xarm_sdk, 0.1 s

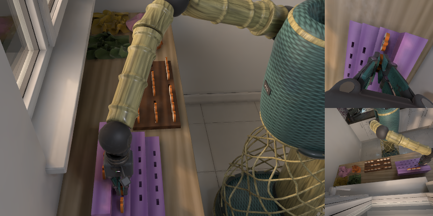R 733 286 134, 0 -1 -100, 100 -3 0, 7. Camera 669 877 1026, -7 -72 -69, -100 9 1
arm.set_servo_cartesian([733.2, 286.4, 133.9, -179.9, 0.6, 88.2])
arm.set_gripper_position(56)

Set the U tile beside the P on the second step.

arm.set_servo_cartesian([733.5, 286.8, 128.6, -180.0, 0.6, 88.2])
arm.set_gripper_position(4)
